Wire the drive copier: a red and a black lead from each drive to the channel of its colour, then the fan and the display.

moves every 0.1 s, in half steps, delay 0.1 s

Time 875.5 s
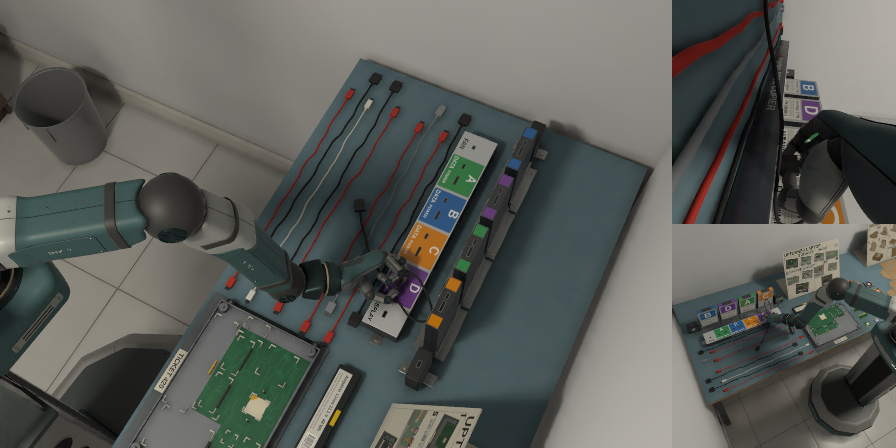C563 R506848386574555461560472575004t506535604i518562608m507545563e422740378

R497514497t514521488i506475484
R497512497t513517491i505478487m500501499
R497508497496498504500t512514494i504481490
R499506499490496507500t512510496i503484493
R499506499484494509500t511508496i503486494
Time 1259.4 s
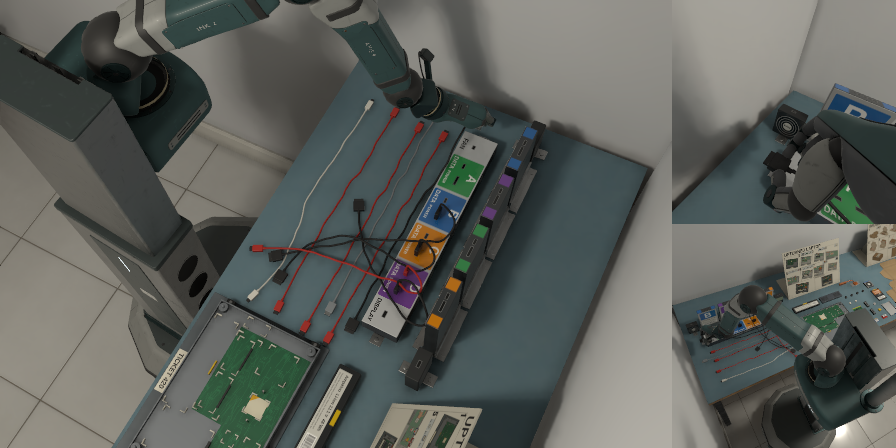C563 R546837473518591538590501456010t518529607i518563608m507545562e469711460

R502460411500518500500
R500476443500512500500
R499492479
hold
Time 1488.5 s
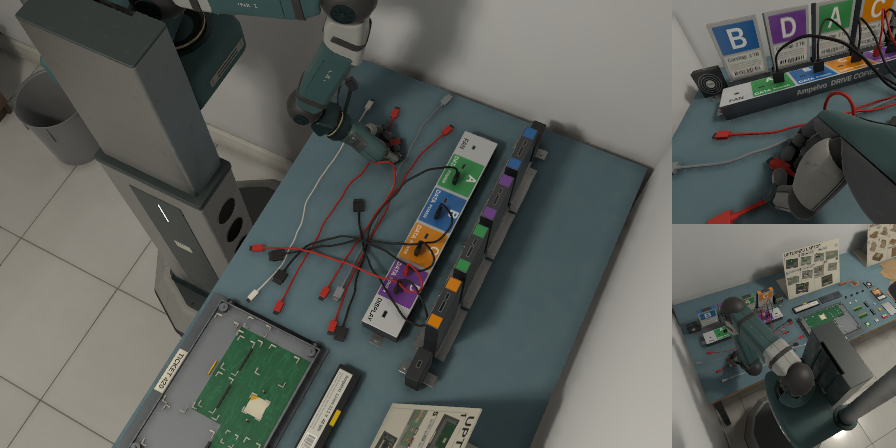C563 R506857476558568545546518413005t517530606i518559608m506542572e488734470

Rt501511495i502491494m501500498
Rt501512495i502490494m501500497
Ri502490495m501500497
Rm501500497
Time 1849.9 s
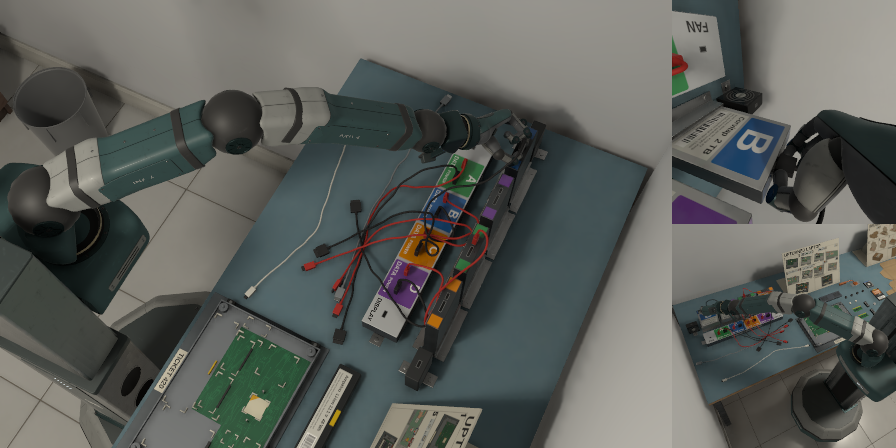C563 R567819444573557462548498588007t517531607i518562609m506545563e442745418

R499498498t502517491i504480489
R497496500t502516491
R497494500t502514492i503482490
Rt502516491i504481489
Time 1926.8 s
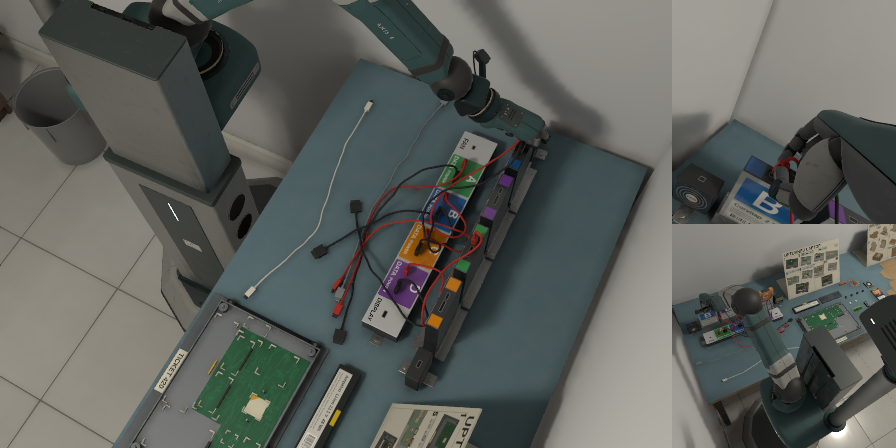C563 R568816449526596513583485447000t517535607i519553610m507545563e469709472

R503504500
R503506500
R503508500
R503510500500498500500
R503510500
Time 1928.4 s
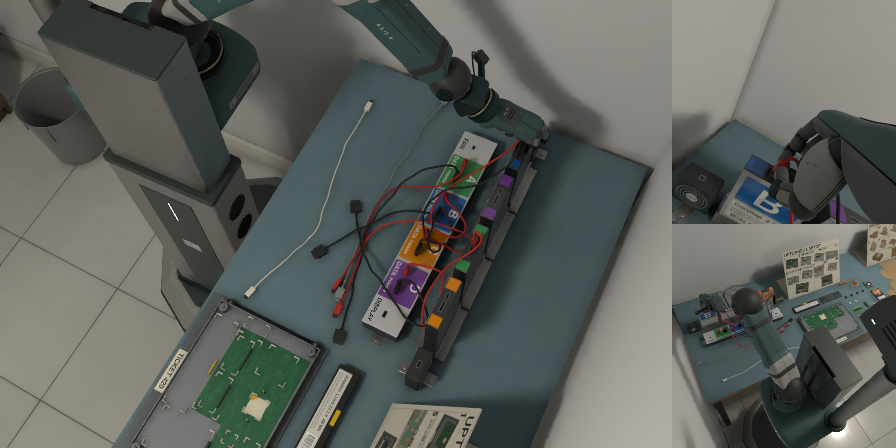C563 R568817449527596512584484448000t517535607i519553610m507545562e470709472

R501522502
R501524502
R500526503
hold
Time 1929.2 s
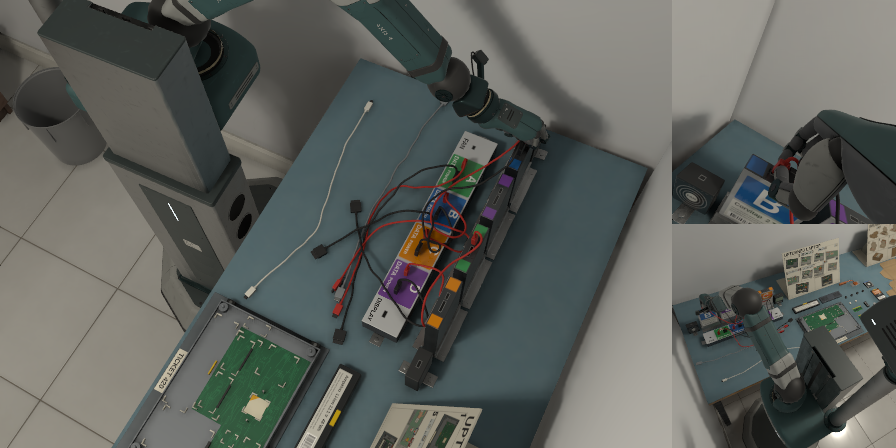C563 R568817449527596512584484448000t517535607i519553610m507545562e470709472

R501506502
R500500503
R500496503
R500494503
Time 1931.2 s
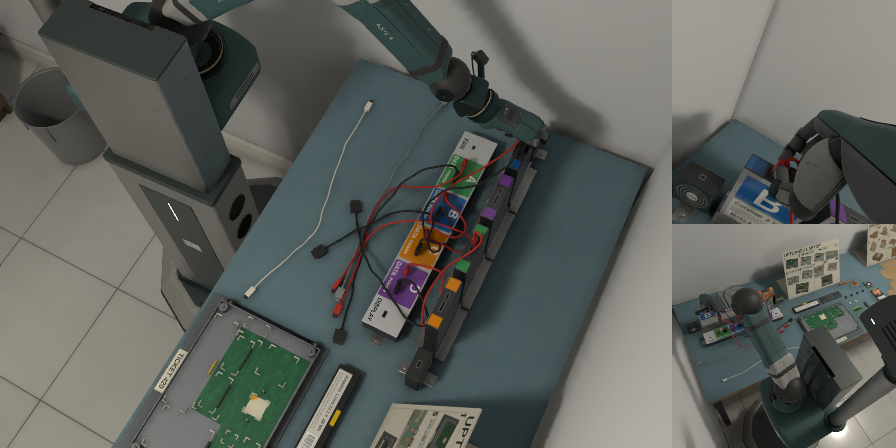C563 R568817449526596512584484448000t517536607i519553610m507545562e470709472

R500518503
hold
R501520502
R501522502
R500522503
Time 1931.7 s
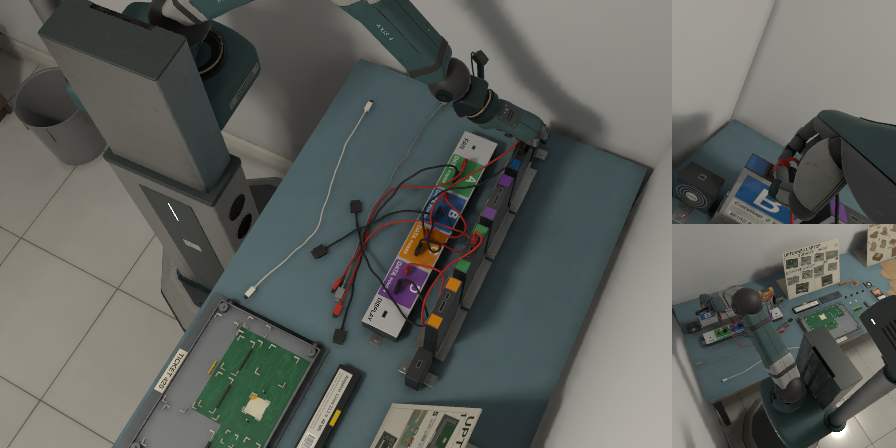C563 R568817449527596512584483448000t517536607i519553610m507545562e470710472

R500524503
hold
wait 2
R501524502
R501524502500498503500
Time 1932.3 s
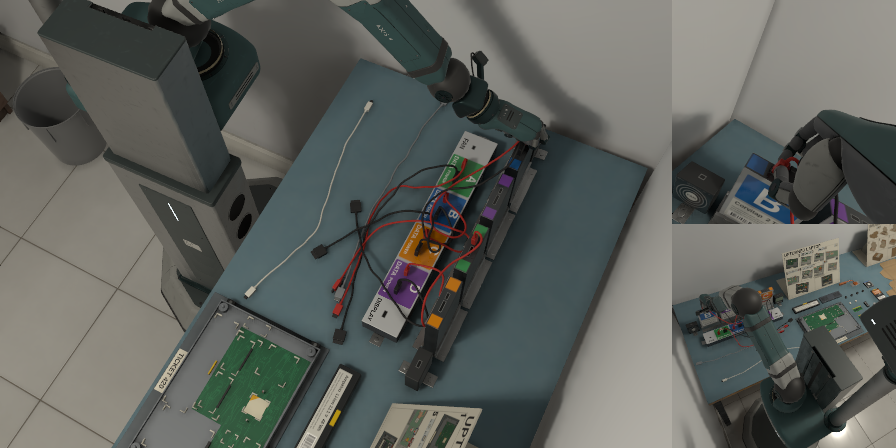C563 R568817449527596512583483448000t517536607i519553610m507545562e470710472

R502526503
R502526503500498503500
R501528502500498503500
R501524502500498503500
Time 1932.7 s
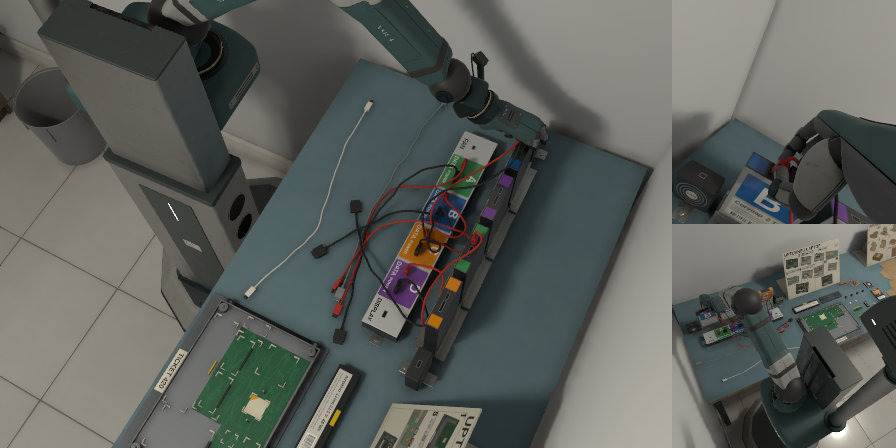C563 R568818449526596512584484449000t517536607i519553610m507545562e470710472

hold
R501524502
hold
hold
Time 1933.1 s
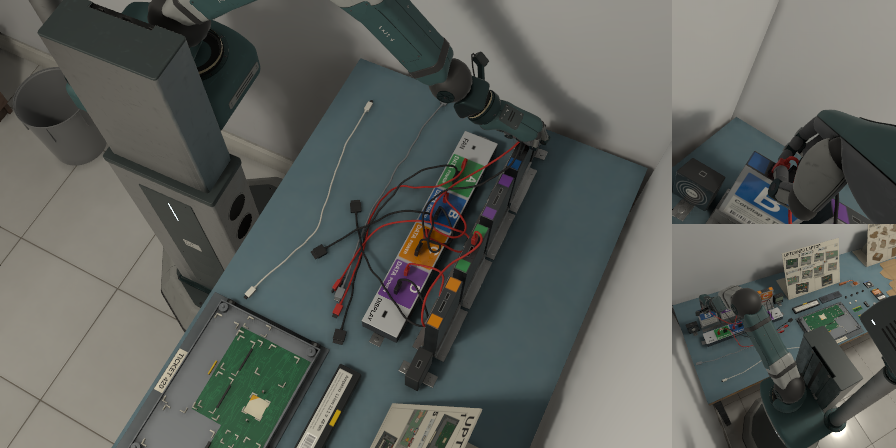C563 R568818449525596511585484449000t517536607i519553610m507545562e471710472

R501518502
R500512503
R500506503
R501500502
R501496502
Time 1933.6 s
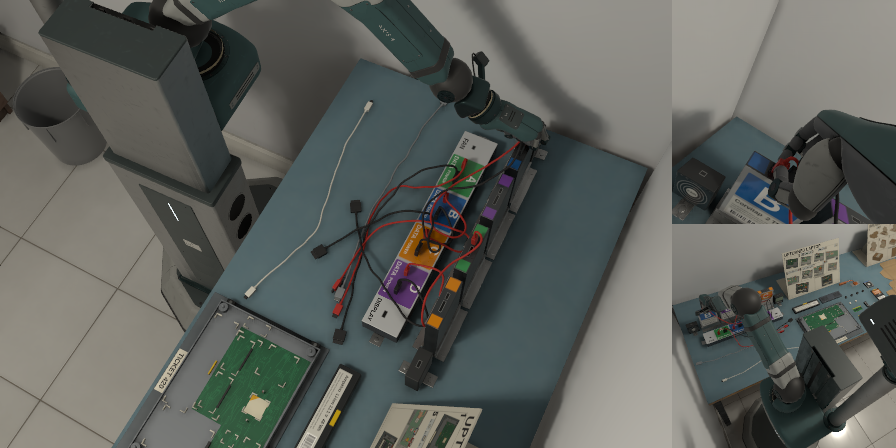C563 R568818449525596512585485449000t517536607i519553610m507545562e470710472

hold
R501494502
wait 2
R500498500t504526481i506476478m500499501
R500500500500500500500t503516491i503487488m500499505
Rt501502497i500503496m500499507
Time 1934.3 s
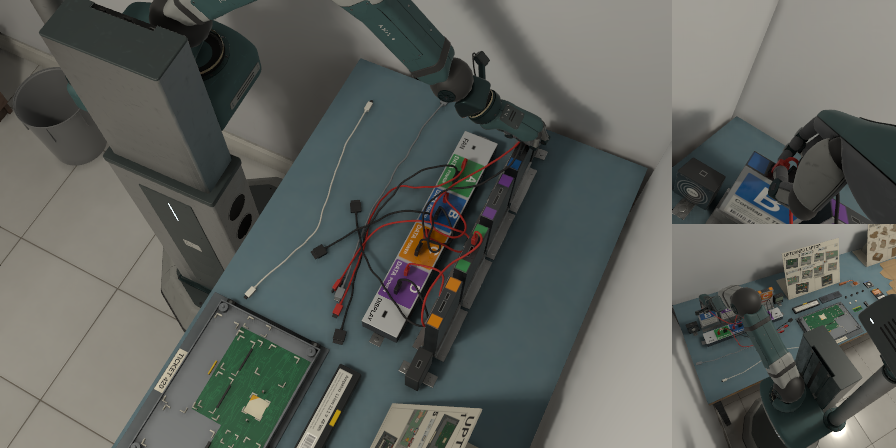C563 R568818449524596512585485449000t517536608i519553610m507545562e470710472

Rt501495500i499509498m500497509
Ri498511498m499499510
Rt500494500i499510499m499501509
Rt500498499i500503500m499503509
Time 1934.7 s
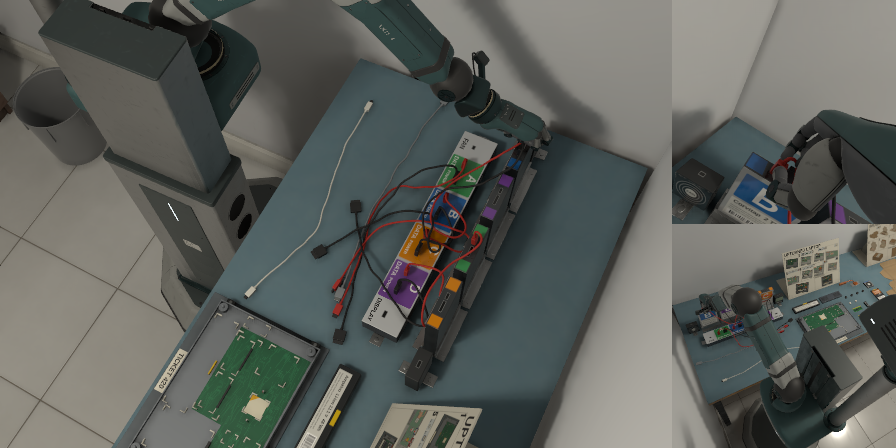C563 R568817449525596511585484449005t518532607i518562608m506542570e470709472

Rm500502507
Ri500498501m500502507
Rt500501500m500503506
hold
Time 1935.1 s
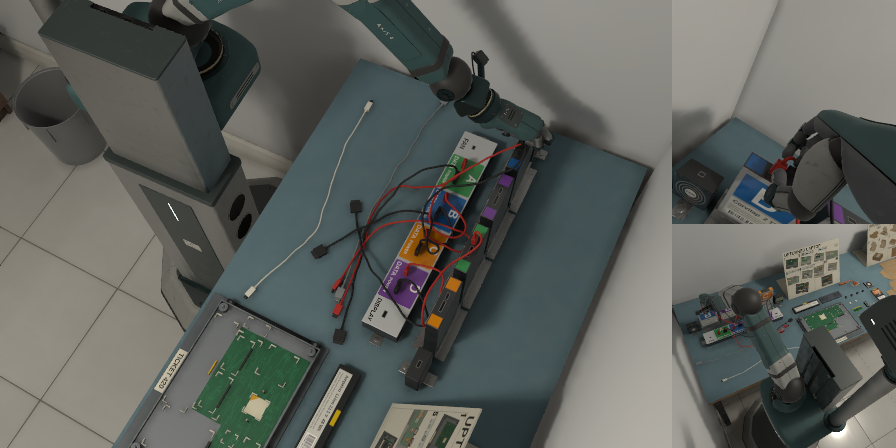C563 R568817449525596511585484449007t518531606i518563608m506542574e470709472

hold
hold
R502492503t499492500i499507499
R502472503m499503504
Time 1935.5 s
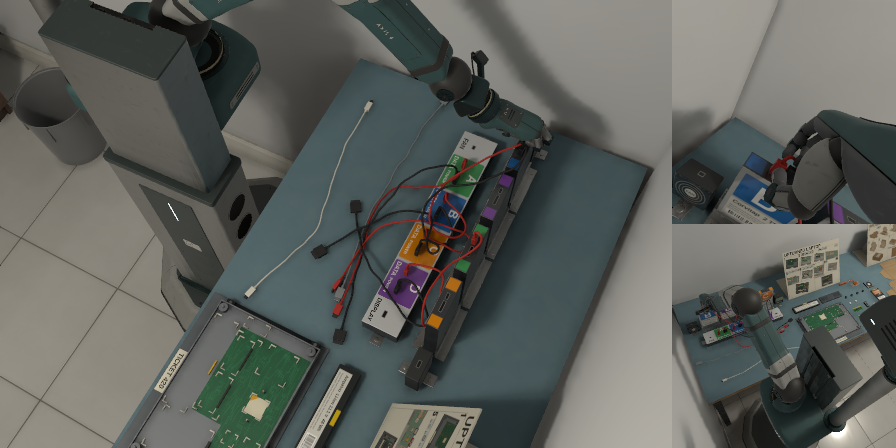C563 R568817449525596511585484449006t518531606i518563608m506543575e469709472

R501446504i499506500
R495428506m499502502
R475418503498496507500m500499498
R456424498492492513500m501498496
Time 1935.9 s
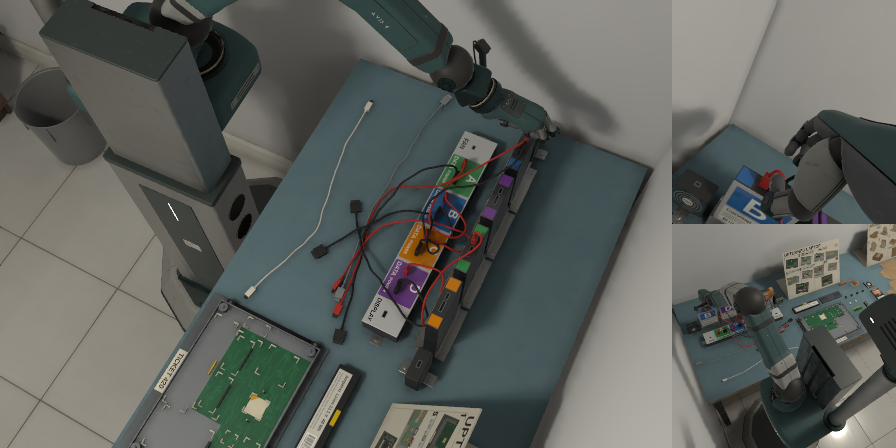C563 R567805449524596511585485449019t517524606i517570608m505546579e462701474

R435452486487488520500
R423484477485484526500
R417506475484480529500m500500499
R415514476485478531500
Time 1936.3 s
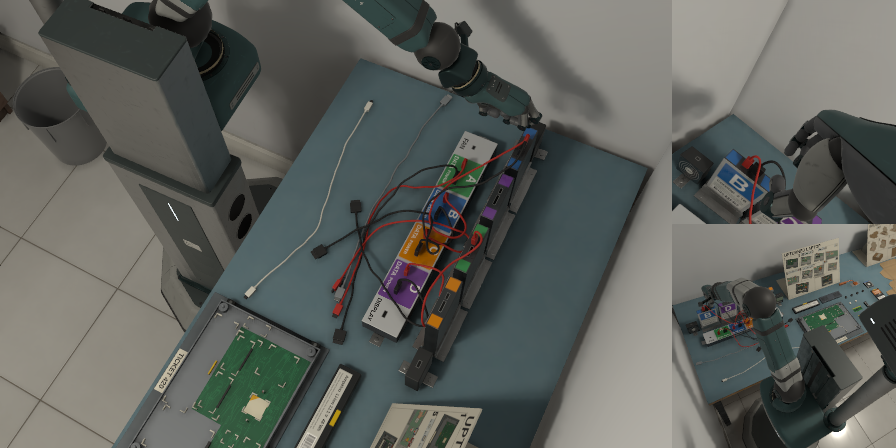C563 R552797445508600504591494459018t517523606i517570608m507544575e452694475

R418518476487478530500
R420518479490476530500
R426522480490476530500
R431524484491474529500
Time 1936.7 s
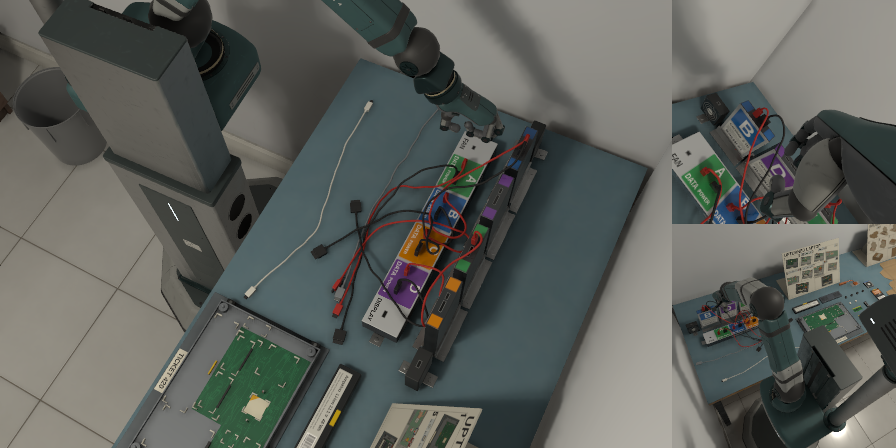C563 R534800441487599494596511475018t517523606i517570608m506544575e447691474

R437526485494474529500
R443528487496474528500
R449532488497472527500
R454532489500470527500
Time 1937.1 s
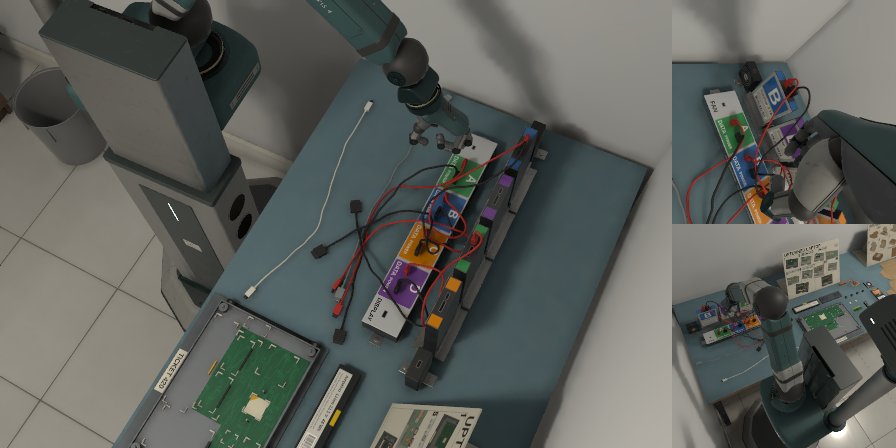C563 R520806438470594485595530493018t517523606i517570608m506544575e447692472

R457530489502470526500
R458532491503472525500
R460530492505470524500
R460528492505470524500
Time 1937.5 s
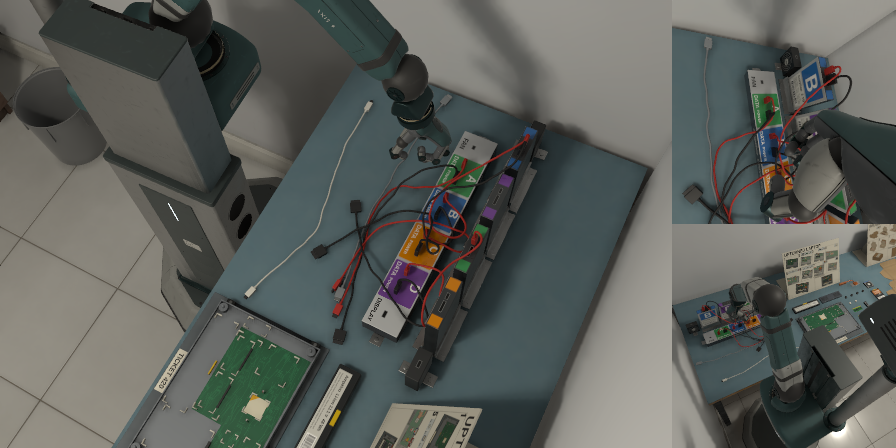C563 R510813435456587478587547514018t517523606i517570608m506544575e450695469

R460526492507470522500
R461526494508470521500
R461524494510470520500
R462524496511470519500
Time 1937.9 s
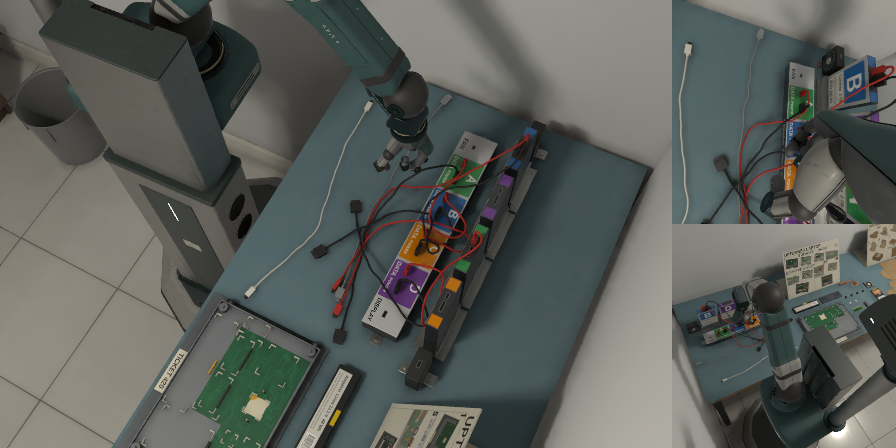C563 R501818434448581472573559535018t517523606i517570608m506544575e453698466

R462522496511468519500
R462520499514468519500
R463518497516470518500
R464518499517470517500
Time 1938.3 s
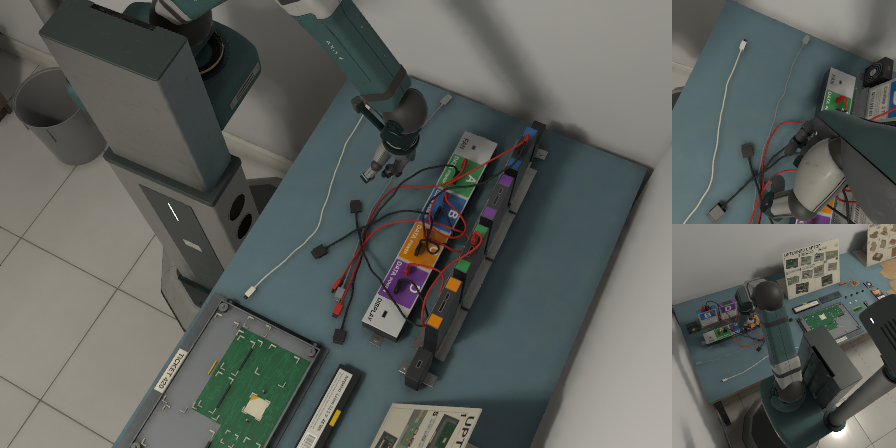C563 R493822433445576467553563556018t517523606i517570608m506544575e456701462

R464516499518470514500
R466516501518470514500
R466516501521472515500
R467516502522472513500
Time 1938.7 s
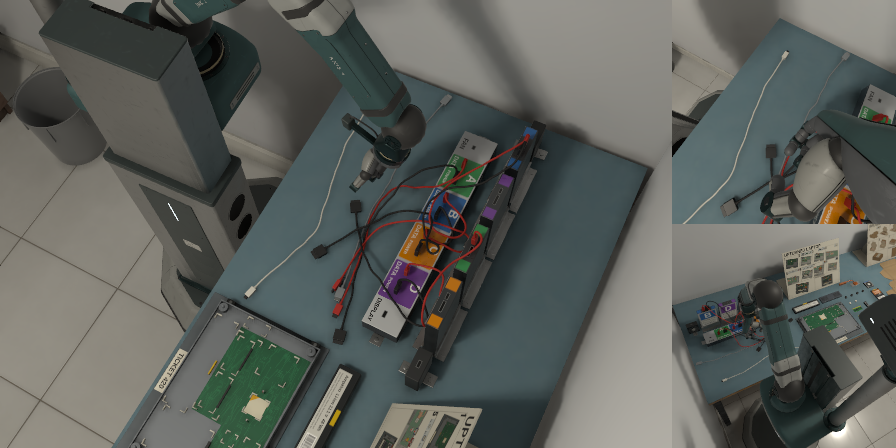C563 R485826432444575464532559574018t517523606i517570608m506544575e459705458

R472514503522472513500
R476514505524472512500
R485518506524472512500
R493522508524474512500
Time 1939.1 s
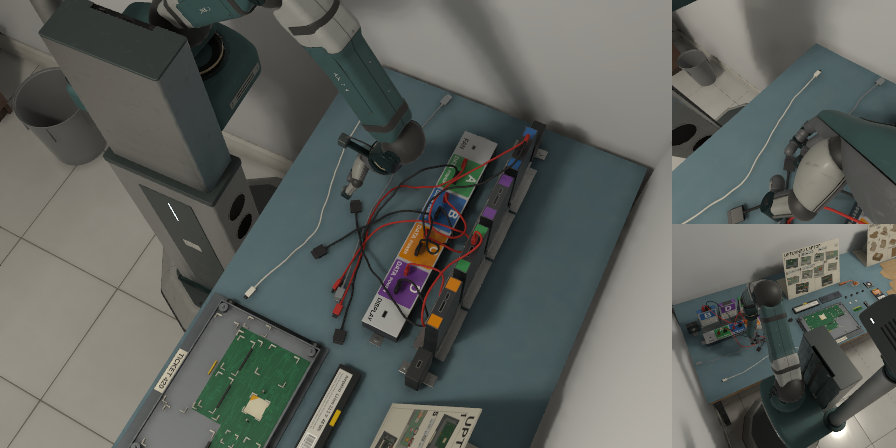C563 R479829433445576466510547588018t517523606i517570608m506544575e462710455

R502524509524474512500
R508528511524474509500
R515532514524472509500
R520536517526472511500
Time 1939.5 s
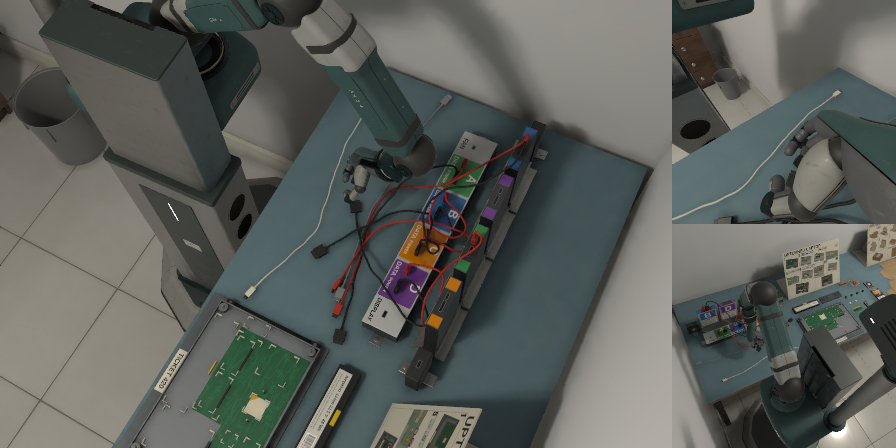C563 R480835435445578468488530595018t517523606i517570608m506544575e470719453

R523540521524474512500
R524542522524474512500
R522542523527474513500
R521540525524476512500
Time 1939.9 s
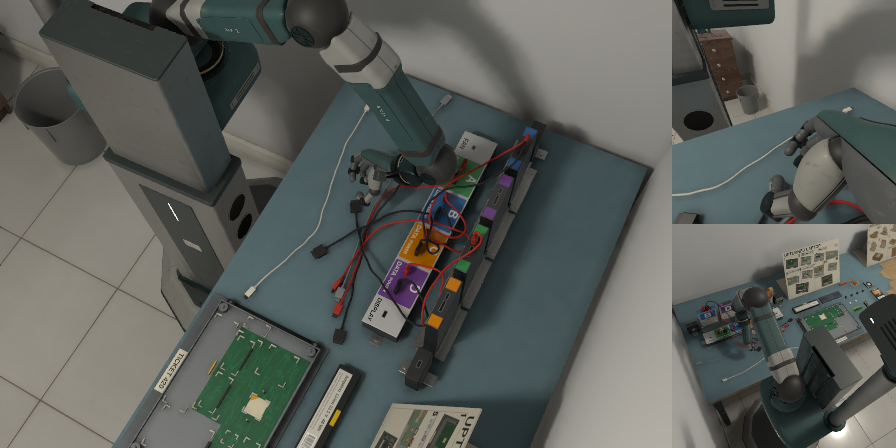C563 R485843440444578472467510594018t517523606i517570608m506544575e479734454

R512526516515486507500
hold
hold
hold
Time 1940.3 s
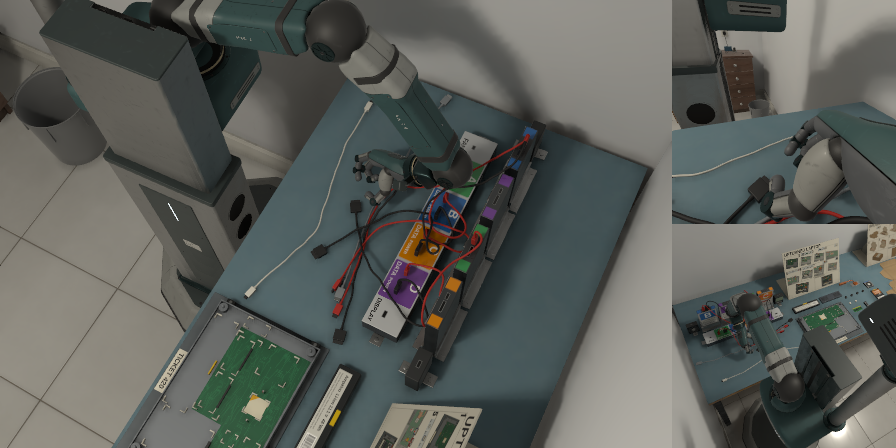C563 R487848442443578474459500591018t517523606i517570608m506544575e482739455

B499500500
B491500500
R500500500500500500500 B476500500
R498500497 B460500500
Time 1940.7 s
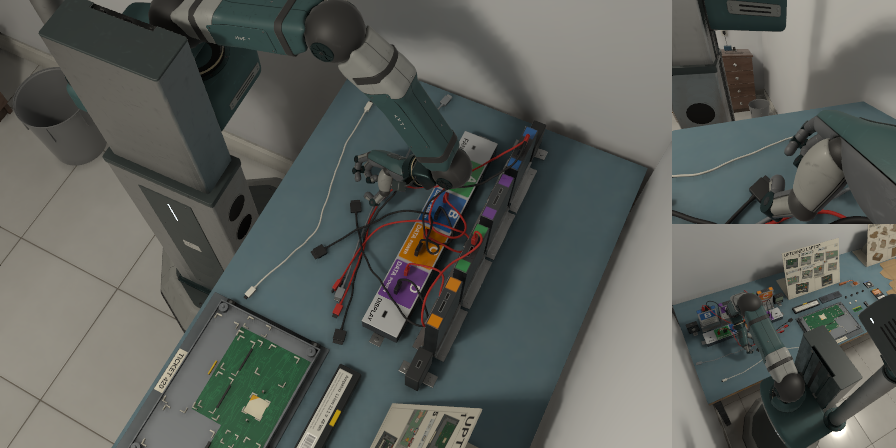C563 R486848441443578474459500591018t517523606i517570608m506544575e480739451

B451500499
B449500499
B454500499
B465500500
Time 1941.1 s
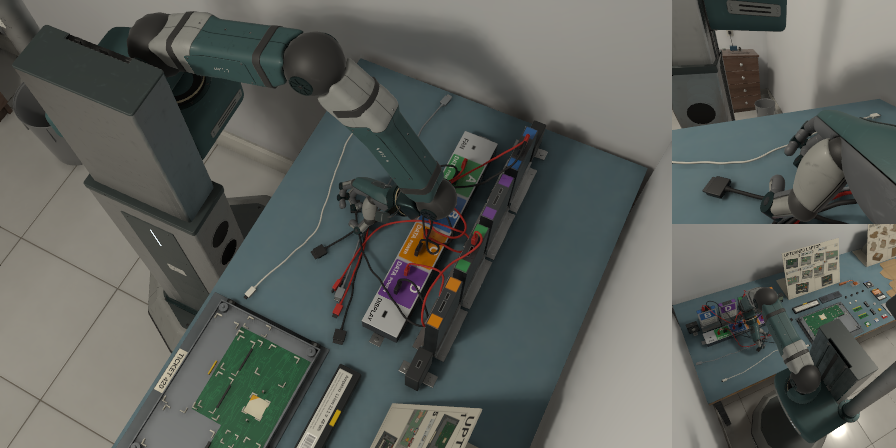C563 R476848422443578474459500591018t517523606i517570608m506544575e470739433

B482500500
hold
hold
hold
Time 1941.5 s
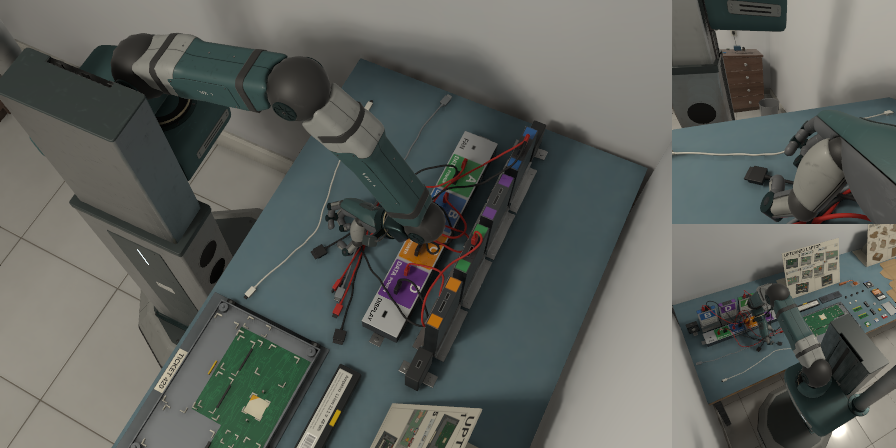C563 R473848416443578474459500591018t517523606i517570608m506544575e468739428

hold
hold
hold
hold
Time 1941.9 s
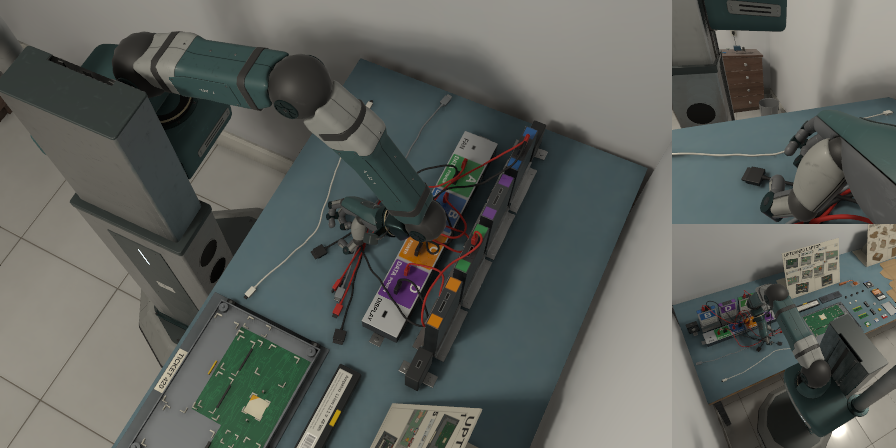C563 R473848416443578474459500591018t517523606i517570608m506544575e468739429

R499500498
hold
hold
R486514495506496491500
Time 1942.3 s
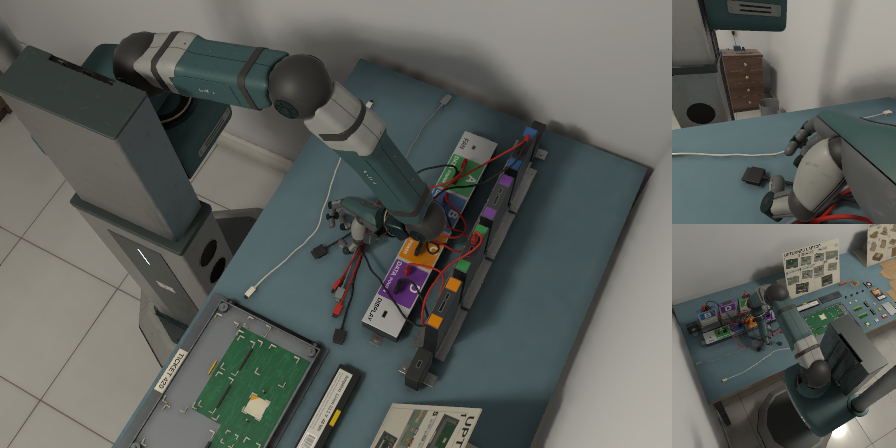C563 R473848416443578474459500591018t517523606i517570608m506544575e468739428

R474530492511492482500
R469536488512492479500
R472536489509492481500
R477530489505496486500
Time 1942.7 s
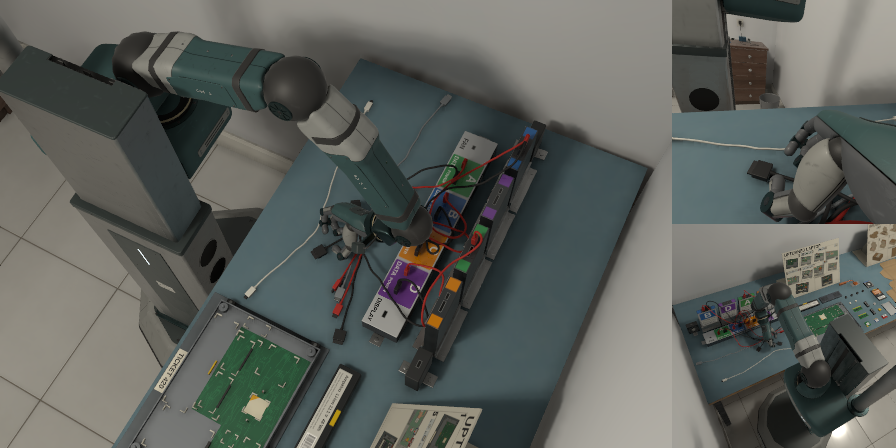C563 R469854414454586477454499589018t517523606i517570608m506544575e465737425

R484524492502500493500
R489514496
R496504498502500499500
Rt500504500i500495500
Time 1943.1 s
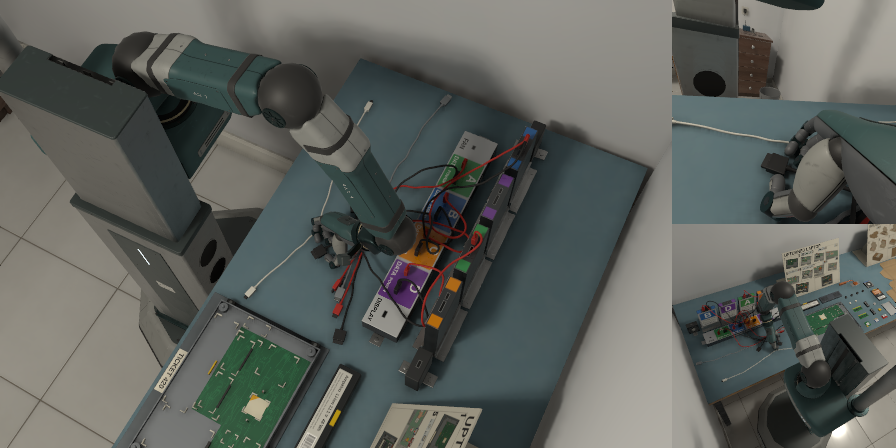C563 R466858413458588479454500589018t517524606i517570607m506544575e464737423

R500504500
hold
Rt500503501i501495501
hold
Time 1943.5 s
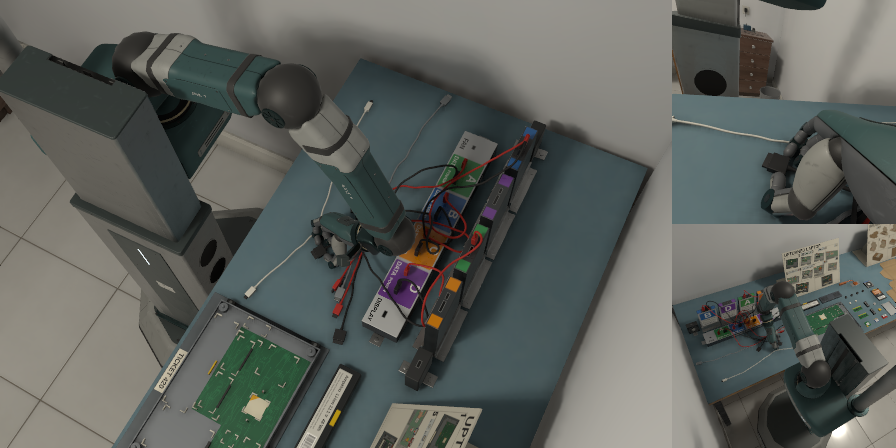C563 R466858412459589479453500589013t518526606i517566607m506544575e464737423

Rt499498501i500495501
Rt499500500i500499499
Rt500505498i501495497m500500497
Rt501510496i502492495
